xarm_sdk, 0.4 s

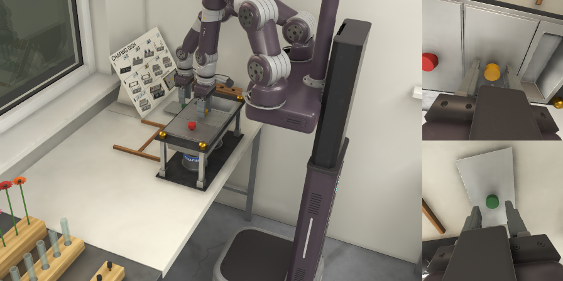R 533 -217 847, -1 0 -100, -1 -100 0, 46. L 319 63 981, 1 0 -100, -1 -100 0, 46. Base. Camera -265 1464 1861, 31 -77 -55, -92 -39 4
right.set_servo_cartesian([532.9, -217.5, 847.1, -179.9, 0.4, -0.5])
right.set_gripper_position(417)
left.set_servo_cartesian([319.2, 63.1, 981.0, 180.0, -0.3, -0.4])
left.set_gripper_position(418)
base.move(0.0, 0.0, 0.0)

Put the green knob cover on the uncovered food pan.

right.set_servo_cartesian([535.3, -217.2, 822.7, -180.0, 0.4, -0.5])
left.set_servo_cartesian([316.9, 67.2, 1015.1, 180.0, -0.3, -0.6])
base.move(0.1, -0.1, 0.0)
